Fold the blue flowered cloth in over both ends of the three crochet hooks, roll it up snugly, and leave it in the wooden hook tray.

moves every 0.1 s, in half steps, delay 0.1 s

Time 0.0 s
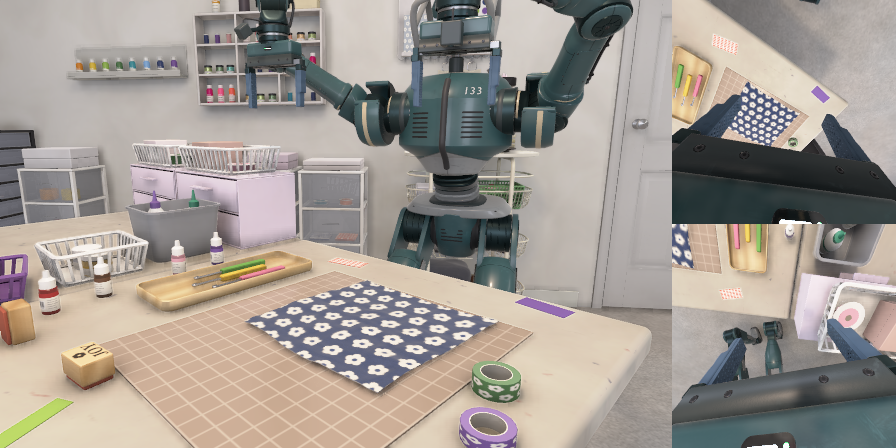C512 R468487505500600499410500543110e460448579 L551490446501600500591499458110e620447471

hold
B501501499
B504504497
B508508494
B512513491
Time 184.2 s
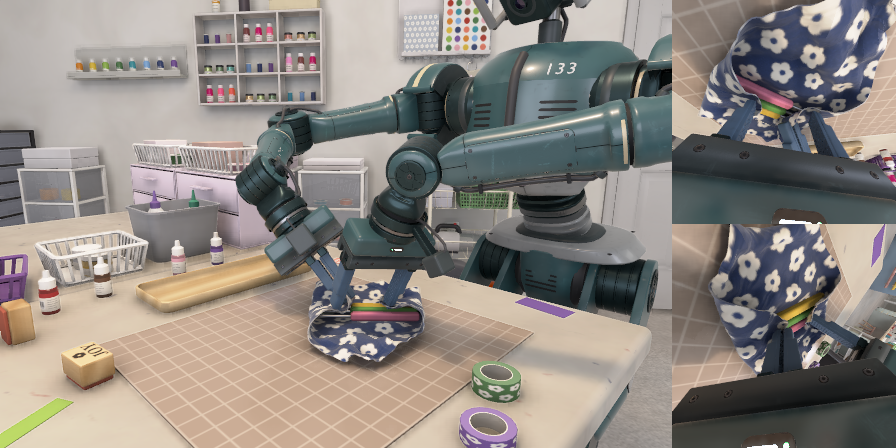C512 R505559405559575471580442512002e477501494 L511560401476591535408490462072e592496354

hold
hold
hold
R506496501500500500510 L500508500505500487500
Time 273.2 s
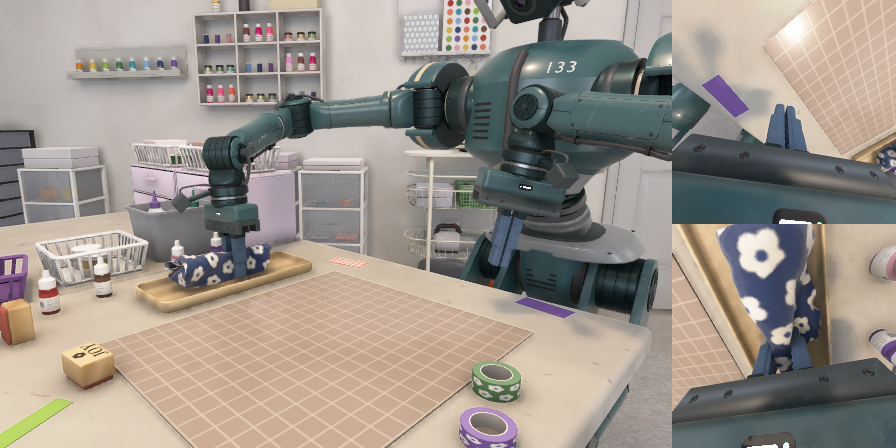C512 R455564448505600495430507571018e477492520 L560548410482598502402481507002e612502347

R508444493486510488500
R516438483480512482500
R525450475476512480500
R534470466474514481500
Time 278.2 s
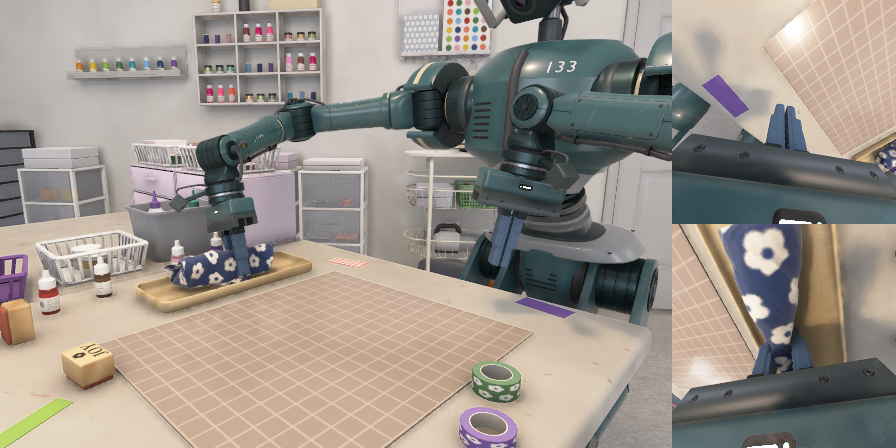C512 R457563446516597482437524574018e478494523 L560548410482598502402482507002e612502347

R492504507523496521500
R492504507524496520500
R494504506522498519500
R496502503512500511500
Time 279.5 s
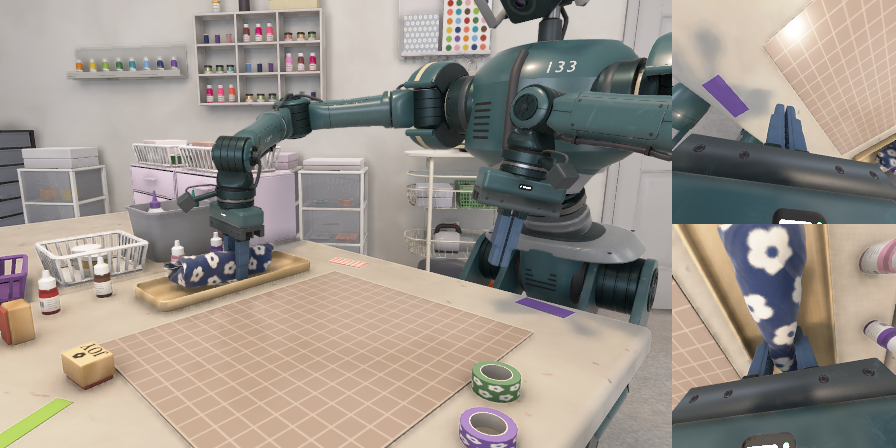C512 R455564448495600505433493574025e477492516 L560548410482598502402481507002e612502347

hold
hold
hold
R500500500500498500509
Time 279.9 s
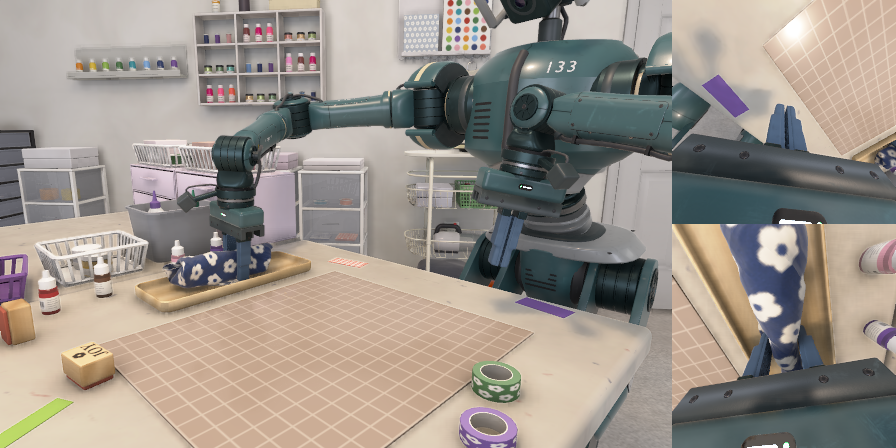C512 R455564448495600505433493574033e477492516 L560548410482598502402481507002e612502347

hold
R500498500500500500511
R500496500
R500488500
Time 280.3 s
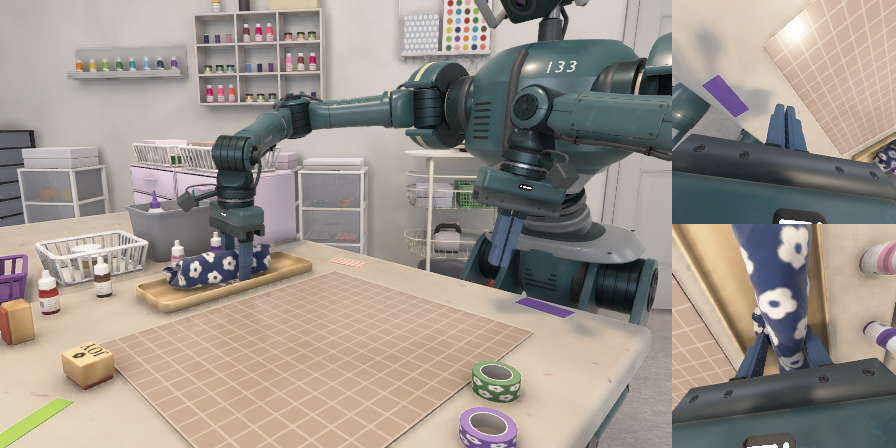C512 R455563448495600505432493573050e477492516 L560548410482598502402481507002e612502347

R501470498499500497500
R501450498496500495500
R503440499494500494500
R504440502496500495500
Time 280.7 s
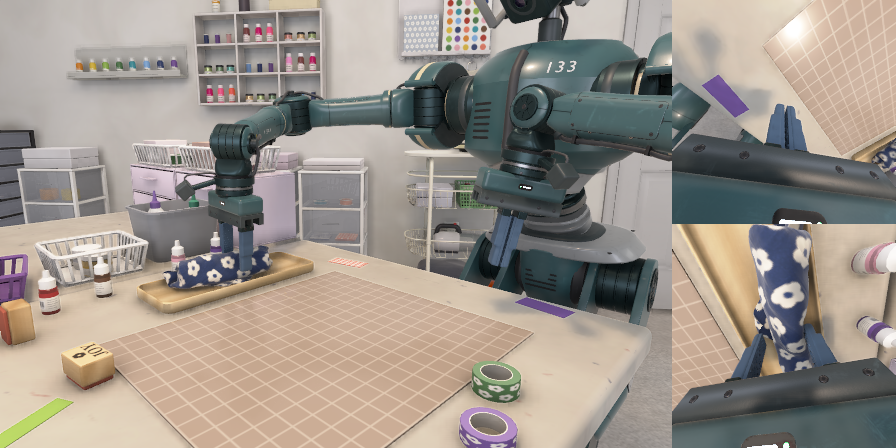C512 R455557448497600503432495574052e477490517 L560548410482598502402481507002e612502347

R506438506497500496500
R514434512497500496500e505474521 Le500502500
R522430519e507470524
R523432524
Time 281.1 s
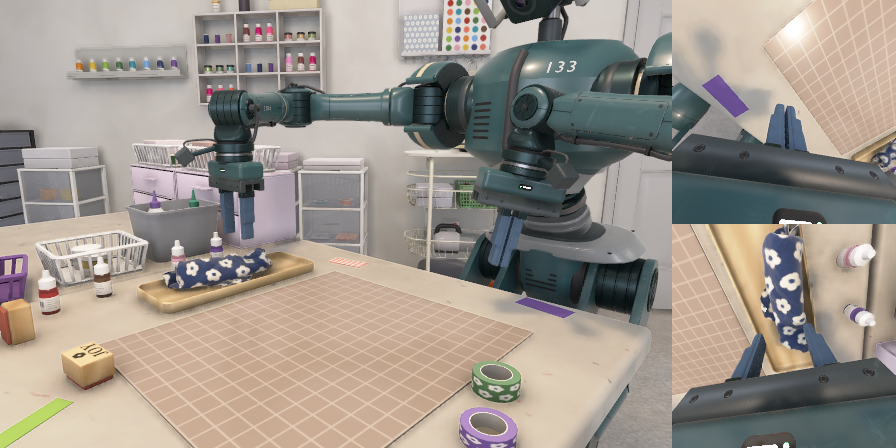C512 R457543449500600500432500573052e477486521 L560548410482598502402482507002e612502347

R521446520
R515462515
R508482507
hold
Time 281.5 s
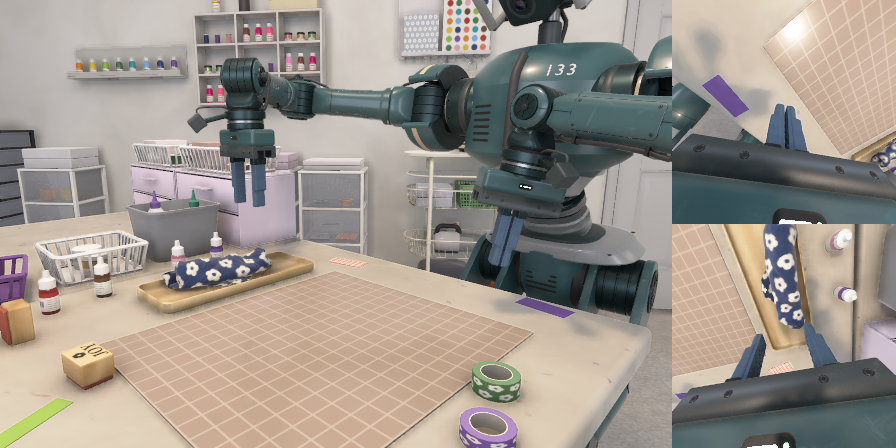C512 R462531453500600500432500574052e479482526 L560548410481598502402481507002e612502347

hold
hold
hold
R484506491500516500508
R471512482500530500500
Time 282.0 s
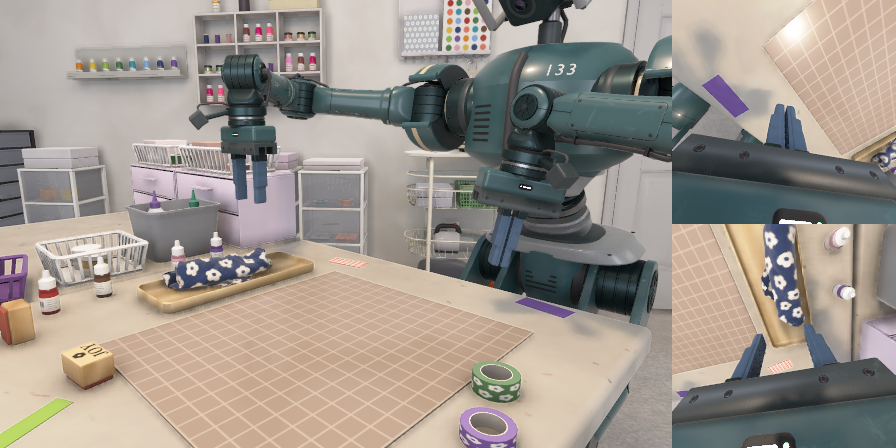C512 R462530453500600500433500575053e479482526 L560548410482598502402481507002e612502347

R468516478500536500500
R469514481500536500500
R469514481500536500500
R468514480499536502500
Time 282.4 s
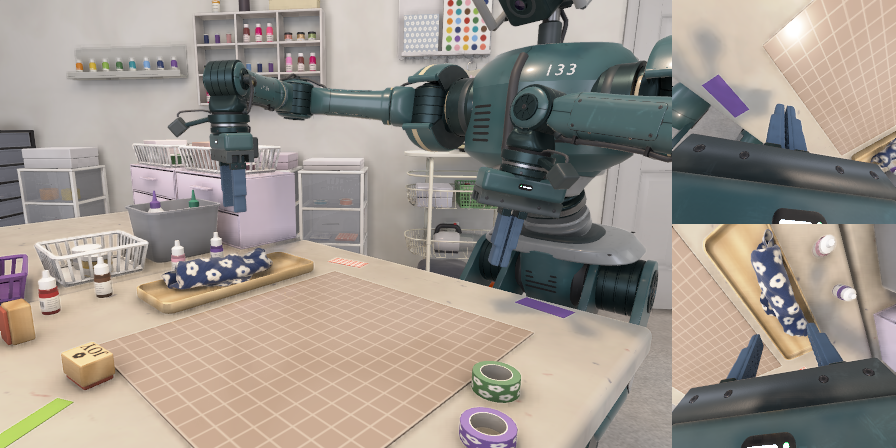C512 R455533449501600500456500590060e478482521 L560548410482598502402481507002e612502347

R468514480499536502500
R468514480500536500500
R468514480500534500500
R468514478500534500500
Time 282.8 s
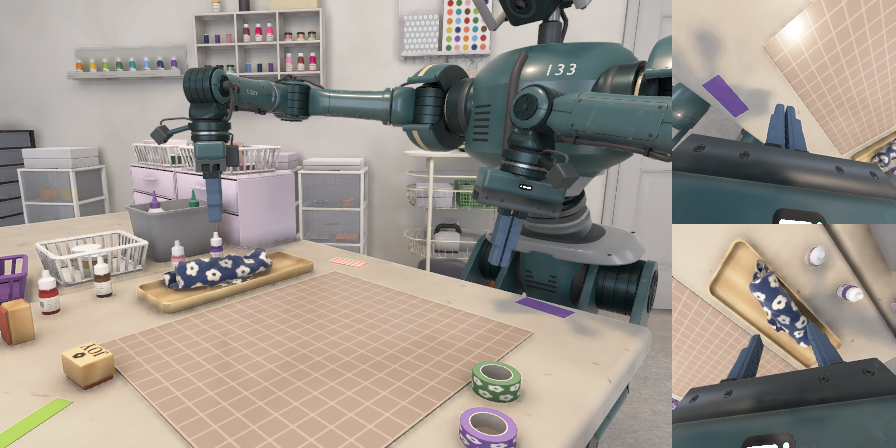C512 R448537445501600500482500598060e476483515 L560548410482598502402481507002e612502347

R468514480501536503500
R469514481501536503500
R469514481500534500500
R468514480500534500500
